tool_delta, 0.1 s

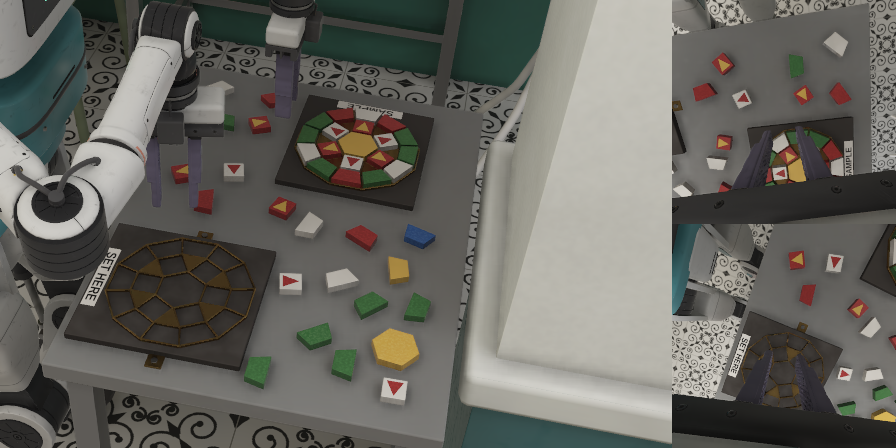R -145 926 1042, 0 100 0, 100 0 7, 37. L -3 946 1301, 0 100 0, 18 0 98, 37. Base. Camera 1896, 5 68 73, 100 -8 0

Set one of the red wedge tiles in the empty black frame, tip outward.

R517505508500500500500 L500500500
